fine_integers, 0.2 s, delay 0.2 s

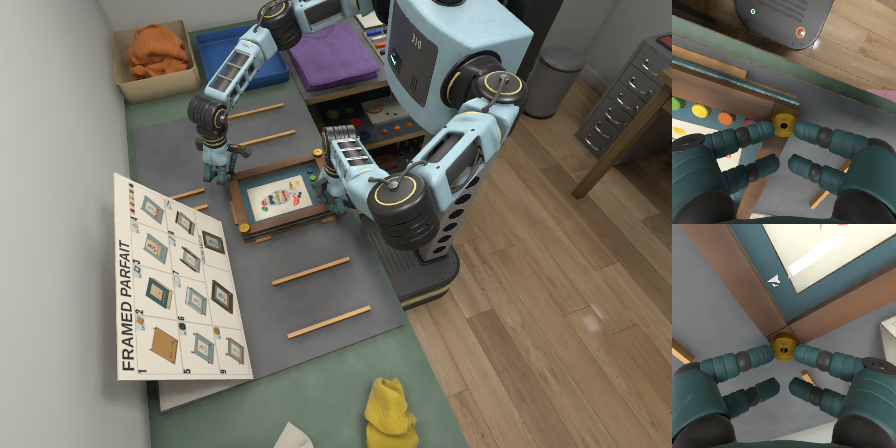R 579 -100 837, 8 -4 -100, 50 86 1, 15, tips 19 -15 109, 19 16 109, -19 12 108, -19 -12 108. L 328 101 837, 9 3 -100, -33 94 0, 15, tips 19 15 108, 19 -16 108, -19 -12 107, -19 12 107. Base. Camera 510 644 1636, -18 -51 -84, -94 34 -1
57944,-10039,83720,7942,29498,-265,1484,1858,-1538,10874,1857,1566,10880,-1857,1233,10805,-1857,-1203,10782,32818,10121,83683,-5070,30084,252,1491,1854,1538,10847,1857,-1573,10793,-1857,-1180,10729,-1857,1167,10709,0,0,0

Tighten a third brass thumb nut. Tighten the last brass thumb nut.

58313,-9141,83364,734,30504,14,3064,1858,-2494,10914,1857,2501,10910,-1857,2225,10912,-1857,-2137,10889,32344,10841,83343,-11813,28166,614,3001,1853,2380,10878,1857,-2502,10917,-1857,-2159,10836,-1857,2147,10816,3,1,-2
